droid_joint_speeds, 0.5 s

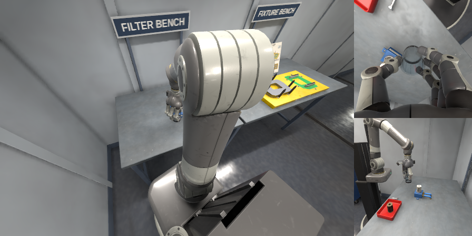R joints 23 0 -2 124 -17 64 -156, 413 -160 1011, 1 0 -100, -40 92 0, 50, tips 0 -38 175, 30 19 178, 0 35 178, -30 19 178. Torso joints 705. Camera 3 114 1569, 53 -35 -77, -56 -83 0

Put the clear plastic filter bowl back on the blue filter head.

[0.04, 0.36, -0.02, -0.49, -0.04, 0.15, -0.29, 0.77, 0.000, 0.000, 0.000, 0.000, 0.000, 0.000, 0.000, 0.000, 0.000, 0.000, 0.000, 0.000, 0.000]
